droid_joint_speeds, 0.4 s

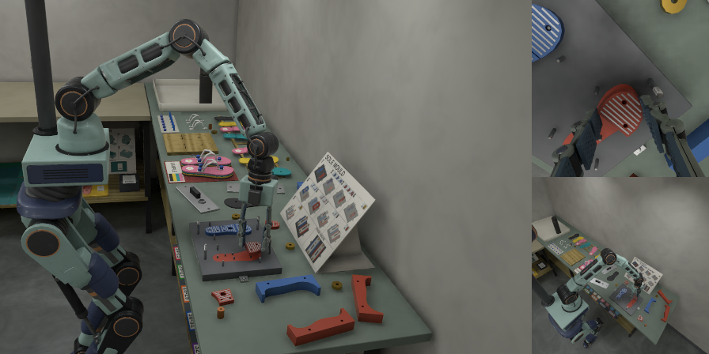R joints 10 54 -26 91 22 40 75, 493 -294 799, -5 -12 -99, 88 -47 1, 50. Torso joints 351. Base. Camera 169 -1477 1559, 25 87 -41, 97 -24 8

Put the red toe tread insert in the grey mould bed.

[0.01, 0.05, 0.02, -0.02, 0.01, -0.01, 0.00, 0.71, 0.000, 0.000, 0.000, 0.000]
